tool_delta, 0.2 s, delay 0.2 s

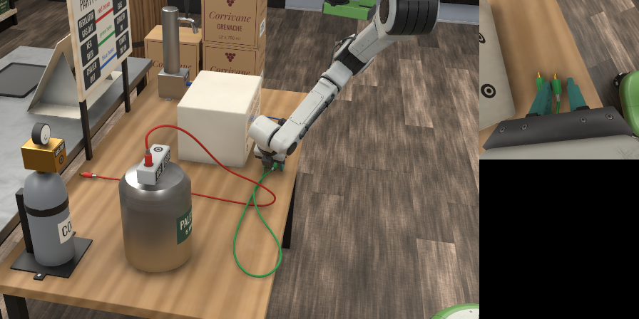R 143 995 1628, 21 82 53, 93 0 -38, 32. Base. Camera 1016, 1 52 86, 100 -3 0

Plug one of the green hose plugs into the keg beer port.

R499500501500500500500 B500500500
